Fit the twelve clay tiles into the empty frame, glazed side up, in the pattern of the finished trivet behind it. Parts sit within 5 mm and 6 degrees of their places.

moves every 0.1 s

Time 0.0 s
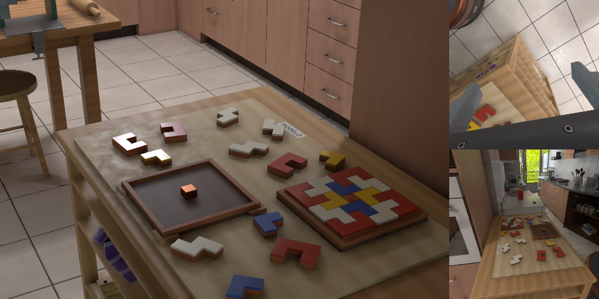C528 R375607623500600500485500599110

R499499499
R504501497
R511504494
R524510489
R538516485500499500500
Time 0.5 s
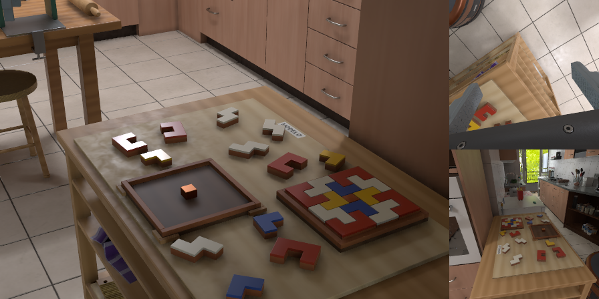C528 R378609622500600500485500599110

R553522480500498500500
R564527476
R570530473500498499500
R573532472500498499500
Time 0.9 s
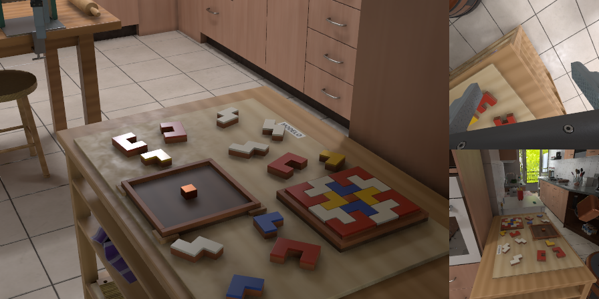C528 R398617615499600500483500599110

R574532472500498499500
R574532472500497499500
R574531473
R573532472500497499500
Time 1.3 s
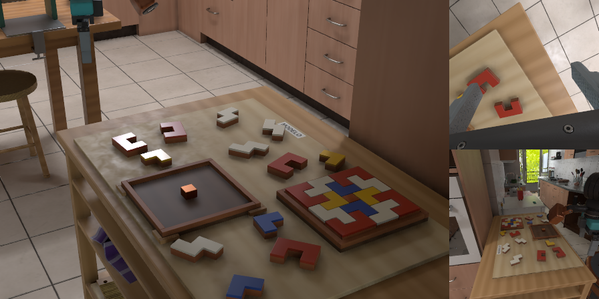C528 R423629606500600500480500598110

R574532472
R574532472500498499500
R569529474500498499500
R561527477500498499500
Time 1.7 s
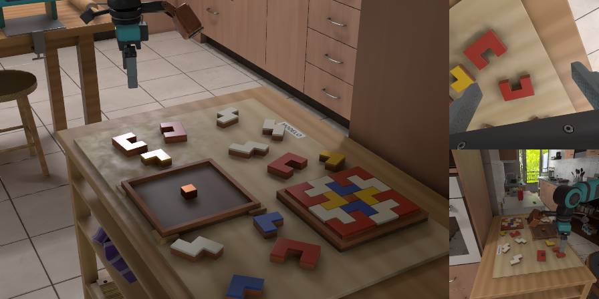C528 R448640597499600500478500598110

R548520482500498499500
R536515486
R523509491500499499500
R513505494
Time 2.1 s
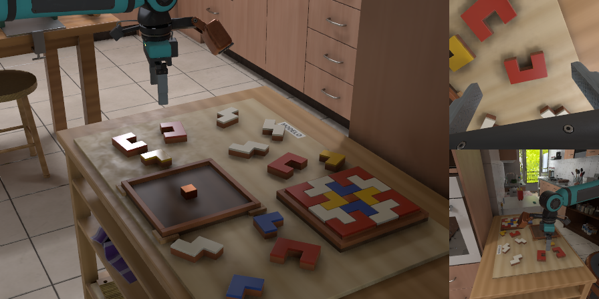C528 R463647592500600500476500597110

R506501497
hold
R500499499
hold
hold
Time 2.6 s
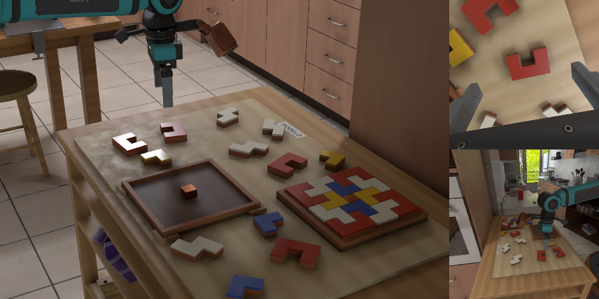C528 R464647592500600500476500597110

hold
hold
R499498499
R498497498
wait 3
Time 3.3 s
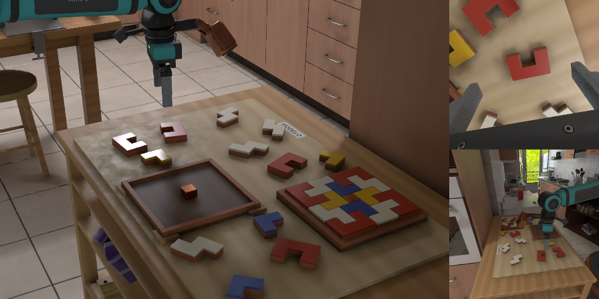C528 R464647591500600500476500597110

R500500499500500500483
R503506500
R507514502
R513528504
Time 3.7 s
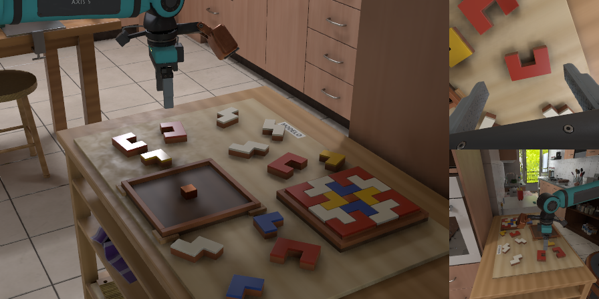C528 R466650592500600500476500597093

R517538506500499500500
R516538506
R513530504
R508517502
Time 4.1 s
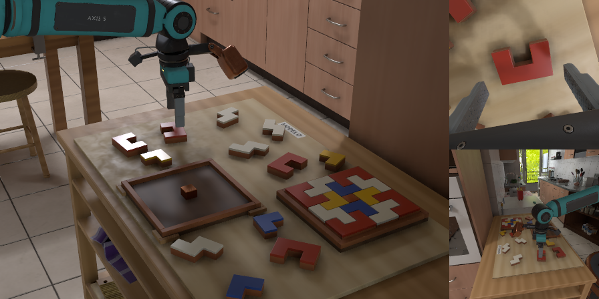C528 R471662594500600500475500597093

R504508500
R501503500
hold
hold
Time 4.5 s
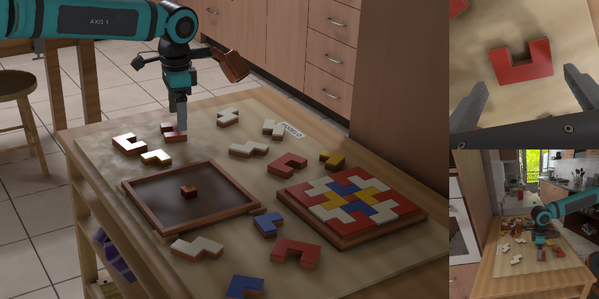C528 R472664594500600500475500597093

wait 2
R500503499
R500508499
R500513499
R499514499
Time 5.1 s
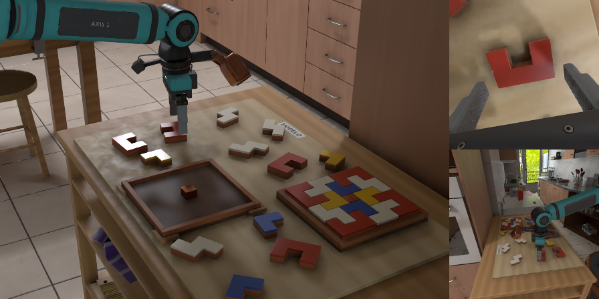C528 R472667594500600500475500597093

R499511499
R499507499
hold
R499501499500500500478
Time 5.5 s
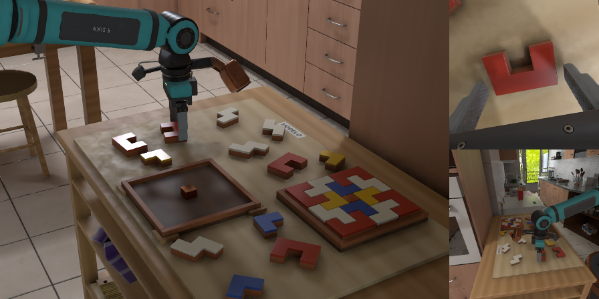C528 R472670594500600500475500597093

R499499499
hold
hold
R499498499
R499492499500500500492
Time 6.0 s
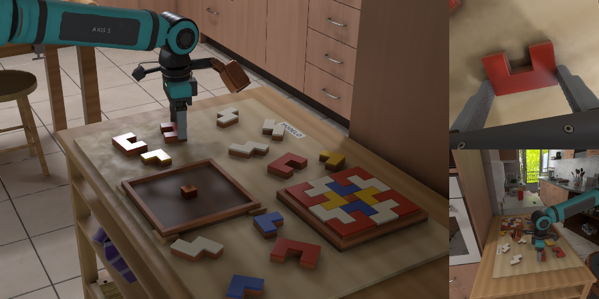C528 R472670594500600500475500597077

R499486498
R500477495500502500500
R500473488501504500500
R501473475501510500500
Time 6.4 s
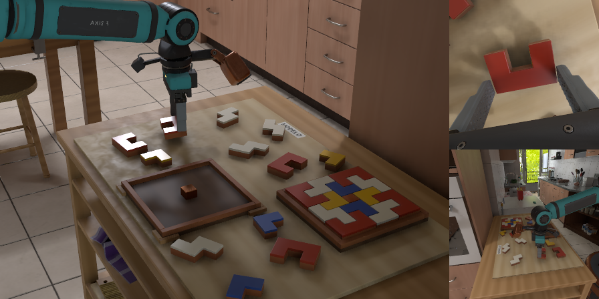C528 R472664592500600500478500598077

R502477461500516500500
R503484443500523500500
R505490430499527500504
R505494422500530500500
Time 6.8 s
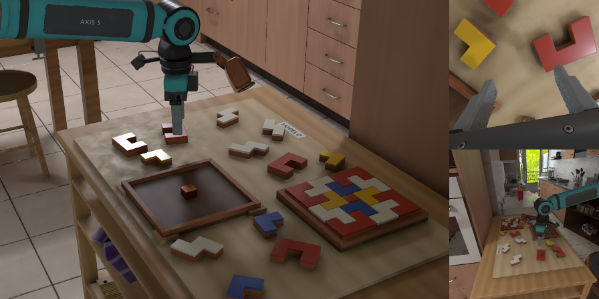C528 R474659573500600500505500600071

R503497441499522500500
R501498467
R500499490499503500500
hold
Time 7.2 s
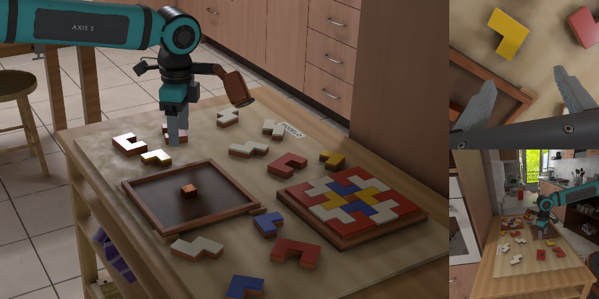C528 R475658562500600500520500598071

hold
R498500508500498500522
R498502519500496500500
R497506537500490500500
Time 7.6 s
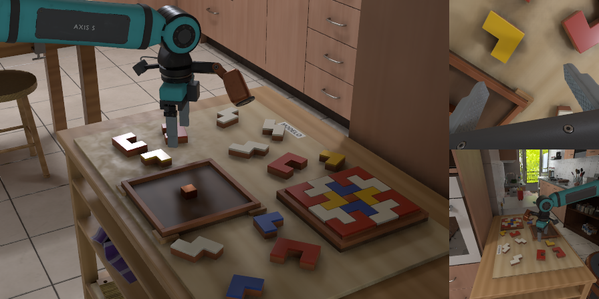C528 R474659565500600500517500599093

R497509551500484500500
R496510560500478500500
R495510559501476500500
R496508549501478500500
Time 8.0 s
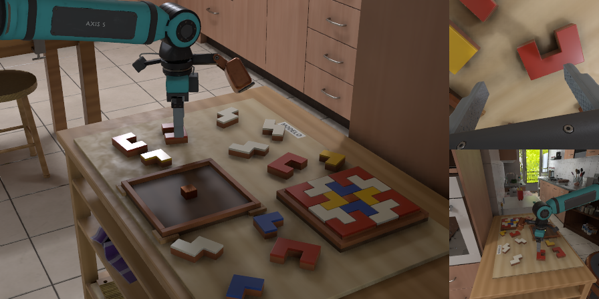C528 R473663585500600500492500600093

R497505536501483500500
R498502522501490500500
R498500511501495500500
R498500504
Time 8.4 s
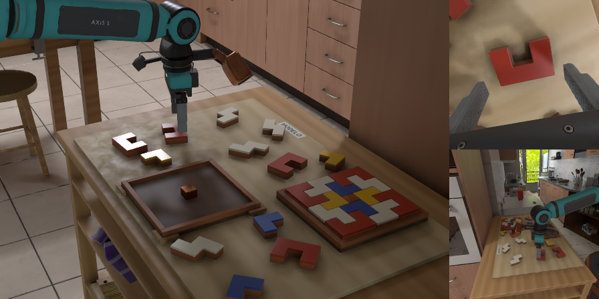C528 R473664593500600500480500598093

hold
hold
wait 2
R500503499
R500508499
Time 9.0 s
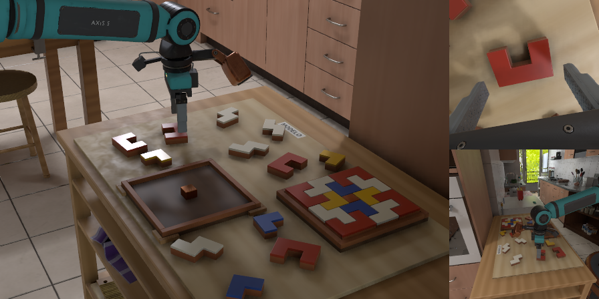C528 R473665593500600500480500598093

R500512499500499500500
R500513499
R500510498
R500507499
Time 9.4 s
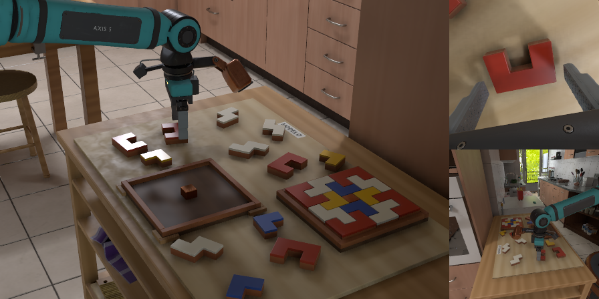C528 R473669593499600500479500598093

hold
R499501499500500500478
hold
hold
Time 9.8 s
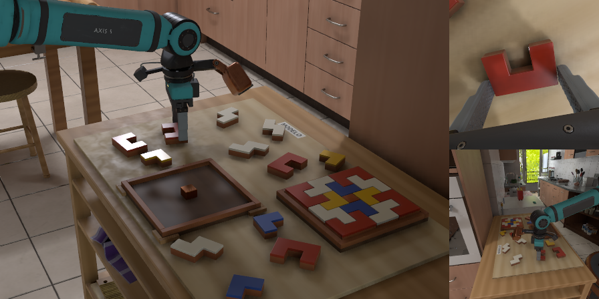C528 R473670593499600500479500598077

hold
R499497499
R499492499500500500492
R499485499
R500477495500502499500
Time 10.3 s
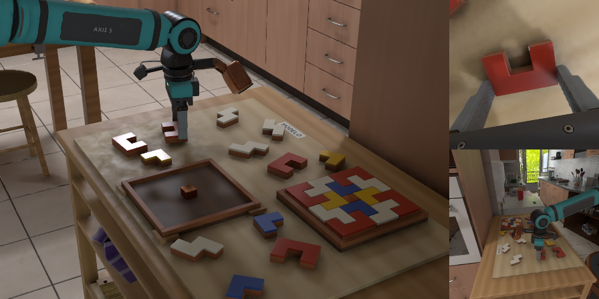C528 R473669593499600500479500598077

R500473489500504499500
R501473476500510500500
R501477462500515500500
R503483444500522500500
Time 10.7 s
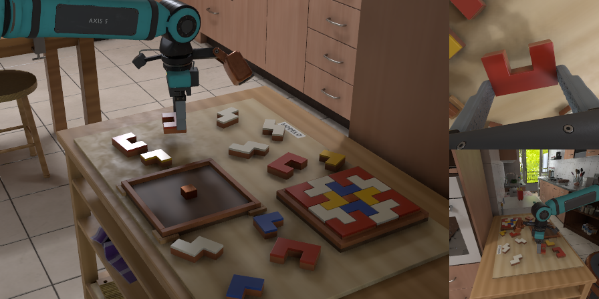C528 R473661587500600500488500599077

R504489430500526500500
R505494422500529500500
R504497419500530500500
R504498419499531500500
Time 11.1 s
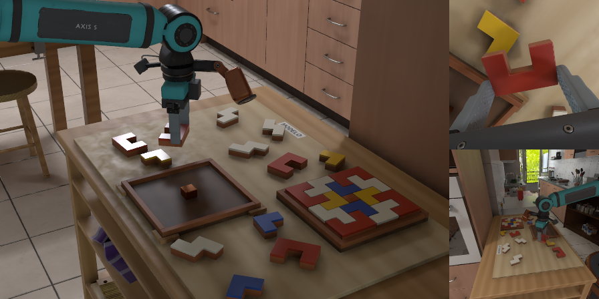C528 R475658562500600501521499598077

R504498419499531500500
R505498419499531500500
R505499418499530500500
R505500418499530500500
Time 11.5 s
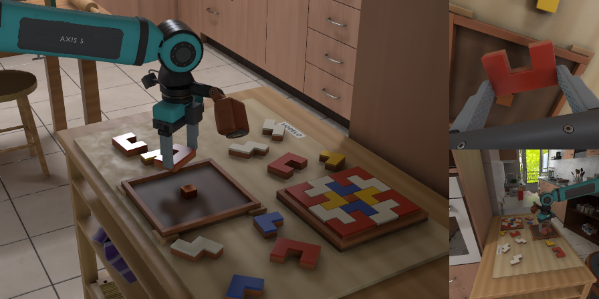C528 R477658535500600501555499584077

R504503420499530500500
R504505427499529500500
R503507437499526500500
R502508452499520500500
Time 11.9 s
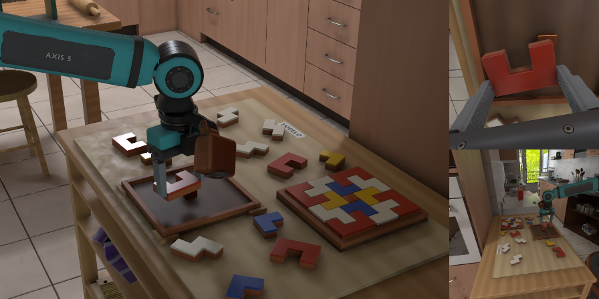C528 R479660510500600501580499560077

R502507466499515500500
R501505479499509500500
R500503488499505500500
hold
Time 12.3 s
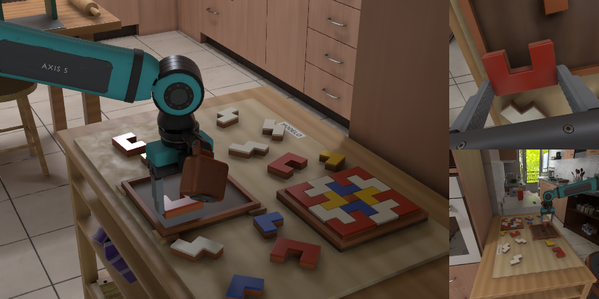C528 R479663501500600500587500549077

hold
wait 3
R500499501
hold
hold
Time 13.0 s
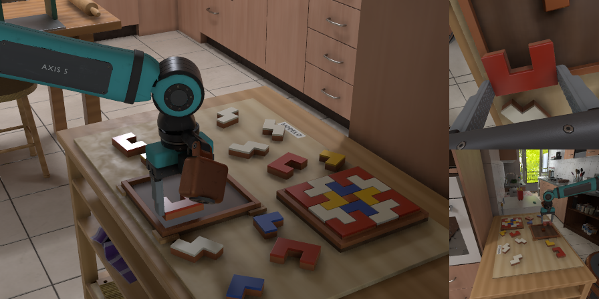C528 R479663500500600500588500548077

R499499501
hold
hold
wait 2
R498499499
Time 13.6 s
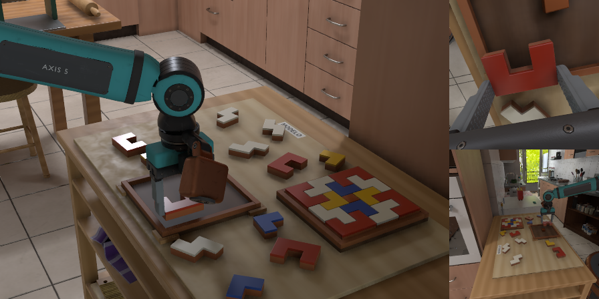C528 R479663501500600500588500548077

R498501499
R498502499
R499503500
R499504500
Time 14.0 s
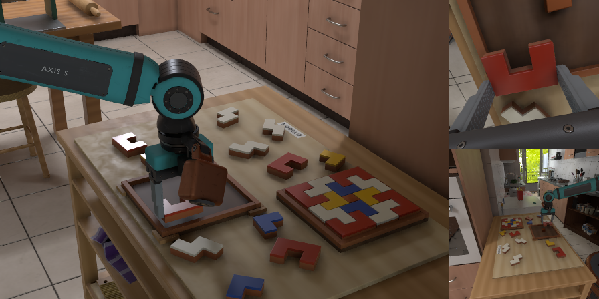C528 R479664500500600500588500548077

R499504500
R499505500
R499505500
R499505500
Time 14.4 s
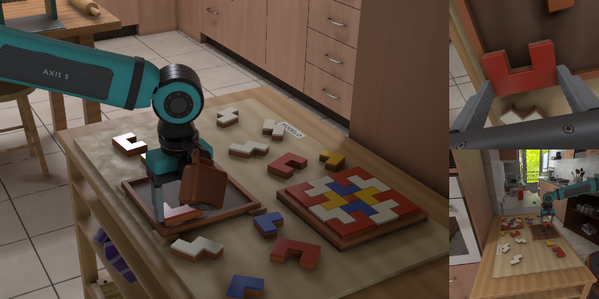C528 R479666500500600500588500548077

R499505500
R499504500
R499503500
hold
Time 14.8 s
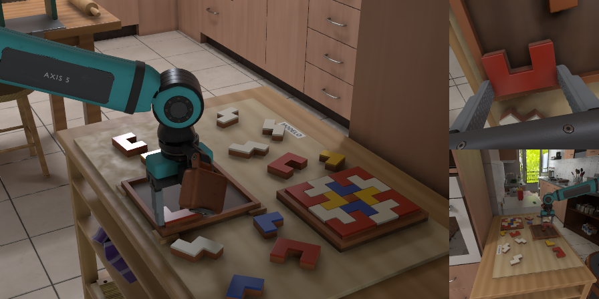C528 R479668500500600500588500548077

R499500500500500500510
R499500500500500500505
hold
hold
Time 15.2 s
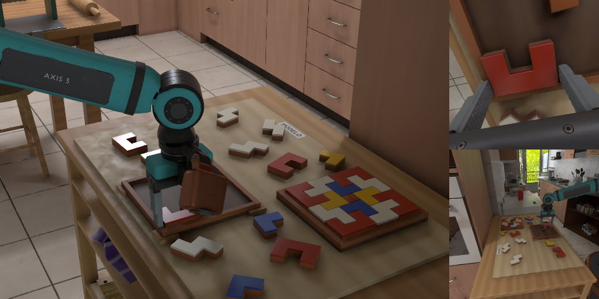C528 R479669500500600500588500548082

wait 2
R500492500
R500486499
R501479496500498500500
R504477491500496500486
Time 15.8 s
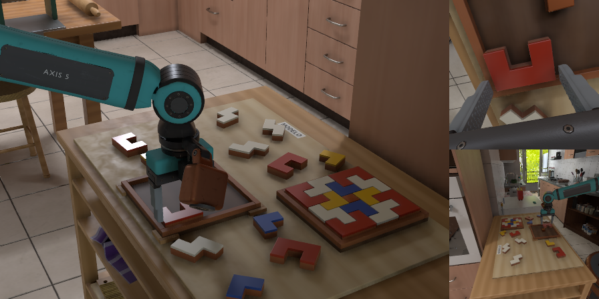C528 R479665500500600500587500549082

R510481479500490500500
R517488466500484500500
R526495449500476500500
R532498437500471500500
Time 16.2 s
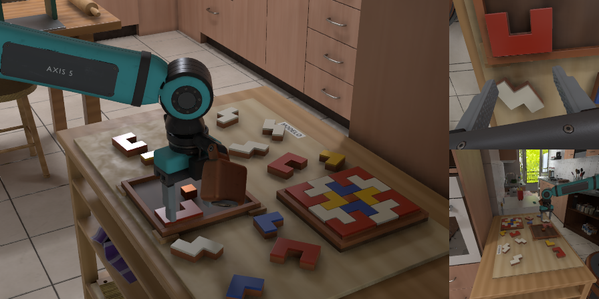C528 R485660490500600500578500562068

R536499429500467499500
R536500427500467499500
R533503434500468499500
R528506443500472500500
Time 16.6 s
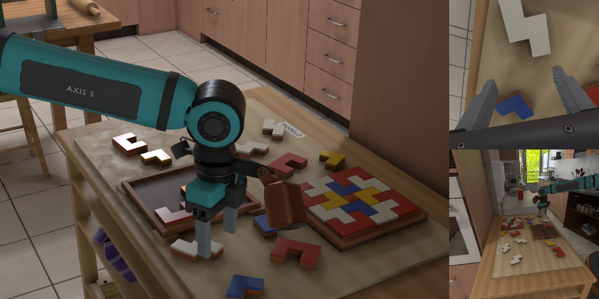C528 R497661466500600501549499587068

R521508457500477500500
R515507469499483499500
R509505481499490499500
R504503491499495499500
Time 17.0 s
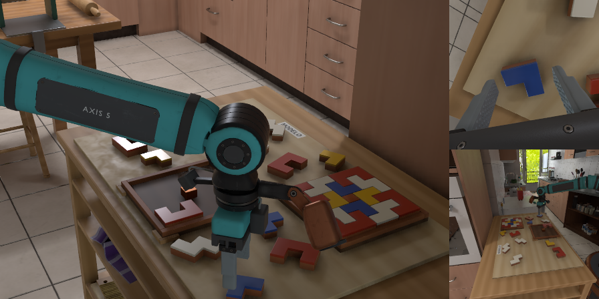C528 R503664454500600501527500596068

R502501496
R500499499
R499498500500500500500
hold
hold
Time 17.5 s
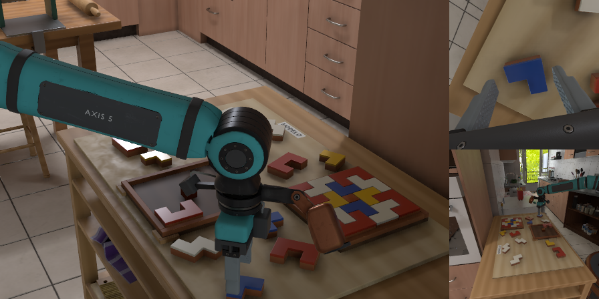C528 R504664453500600500526500597068

hold
hold
hold
R499498502
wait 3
R498504501
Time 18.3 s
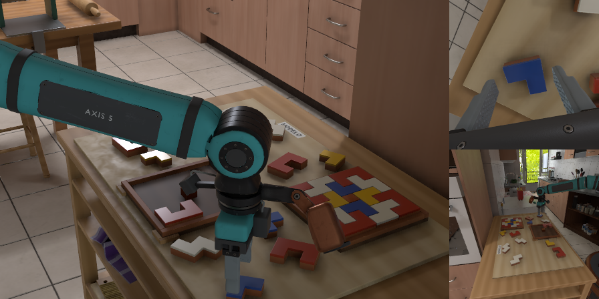C528 R504664453500600500526500597068

R498509501500499500500
R498514501
R498514501
R498511501
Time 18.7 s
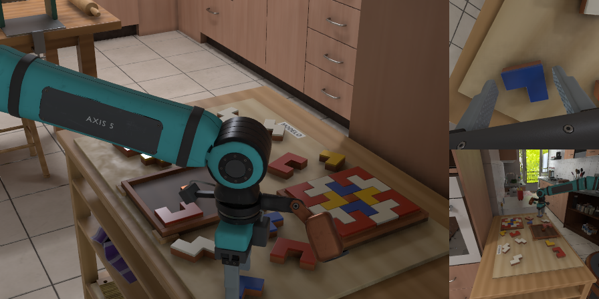C528 R504669453500600500525500597068

R498507501
hold
R499501501500500500477
hold
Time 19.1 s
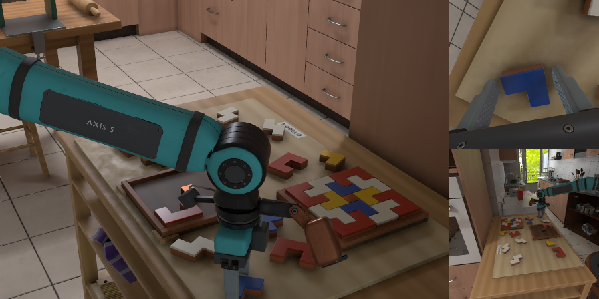C528 R504671453499600501525500597055

hold
hold
R499497501
R499492501500500499493
R499485501
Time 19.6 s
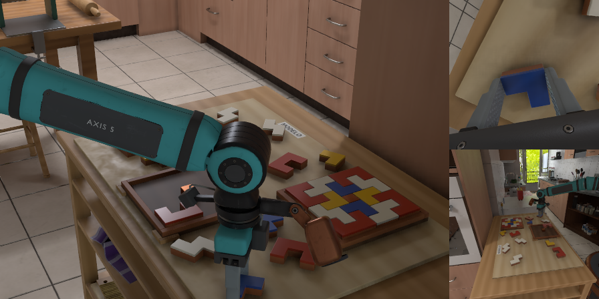C528 R504670453500600501525499597050

R498477504500501499504
R496473510500504500500
R491474523500509500500
R486478537500514500500
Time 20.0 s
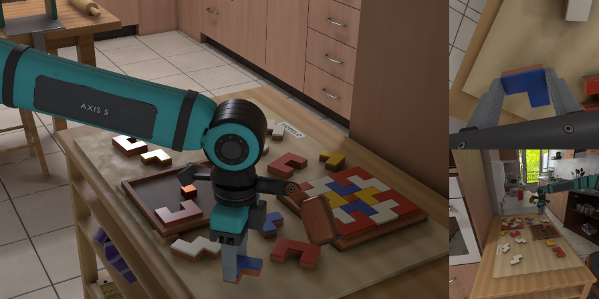C528 R502662457500600501531499595050

R481484555500519500500
R476489568500524500500
R473494576500527501500
R472497578500528501500
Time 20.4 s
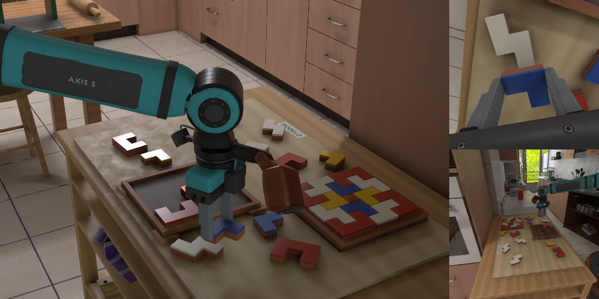C528 R494658480500600500556500583050

R472500578500527500500
R473503577500527500500
R475505570501526500500
R479508560501524500500
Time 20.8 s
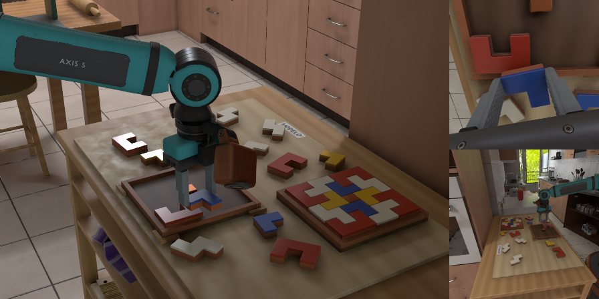C528 R486660505500600500579500561050

R484508545501519500500
R488508533501514500500
R493505520501508500500
R496503511
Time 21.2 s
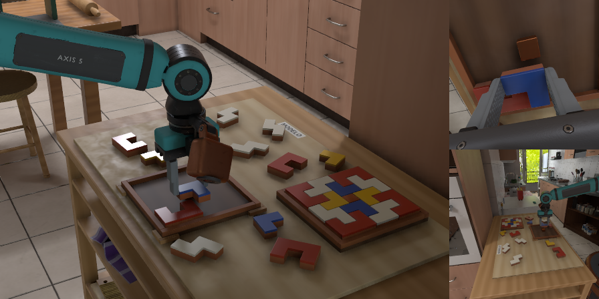C528 R482663516500600500588499547050

R498501504500502500500
hold
hold
R499498500
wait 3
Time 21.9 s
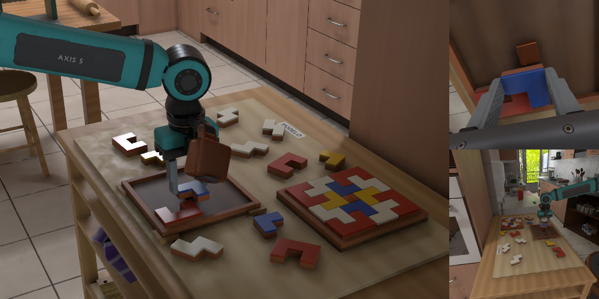C528 R482663517500600500589500546050

R499499499
R499499498
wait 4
R499499500
R499500501
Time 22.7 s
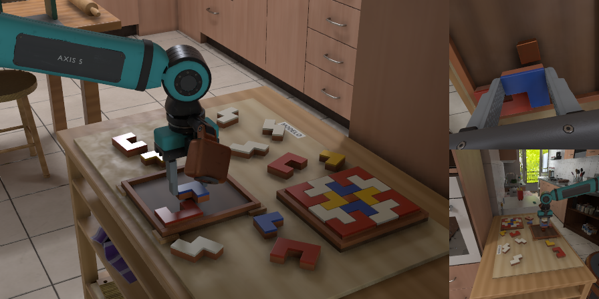C528 R482663516500600500589500546050

R499502501
R499503500
R499504500
R499504500
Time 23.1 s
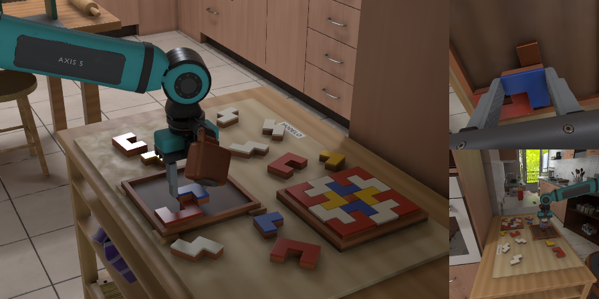C528 R481665517500600500589500546050

R499505500
R499505500
R499505499
R499505499
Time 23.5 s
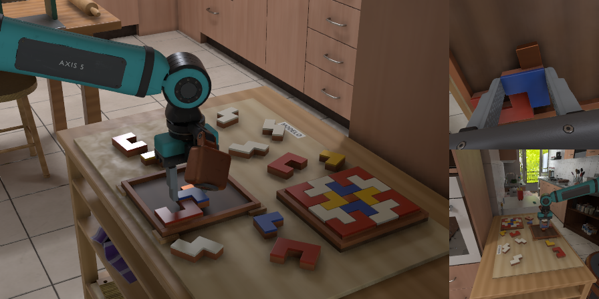C528 R481667517500600500589500546050

R499505500
R499504500
R499503500
R499501500500500500510
